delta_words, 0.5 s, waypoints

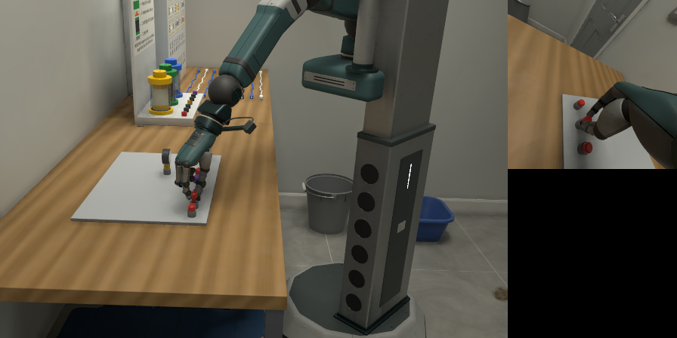R -119 471 1040, 0 100 -1, -65 0 -76, 2, tips 15 35 124, 16 60 125, 7 44 70. Base. Camera 518, 1 37 93, 100 -3 0

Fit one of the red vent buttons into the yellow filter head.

R left 18 up 50 away 65 tipaway 0 close 2t501512496i502488496m500500496 B500500500
